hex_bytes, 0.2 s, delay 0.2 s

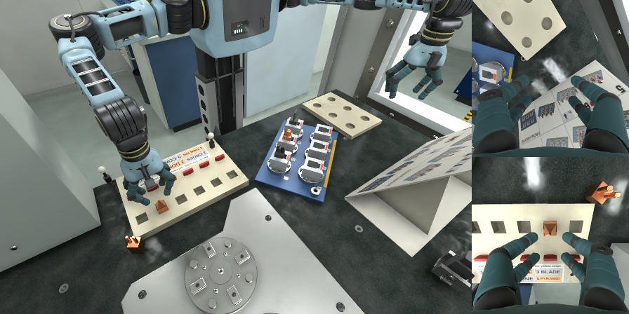R -216 468 345, 0 100 -1, -85 0 -53, 35, tips 19 -26 131, 19 26 131, -19 25 131, -19 -25 131. L 477 348 596, 1 100 0, 99 -1 -11, 60, tips 19 38 131, 19 -38 131, -19 -38 131, -19 38 131. Base. Camera 548, -2 71 70, 100 2 0

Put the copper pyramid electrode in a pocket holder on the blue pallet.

7FB7FC8CE800800800AE880080080080080080080080080080080080080080080080080080077E800800800800800800800800800800800800800800800
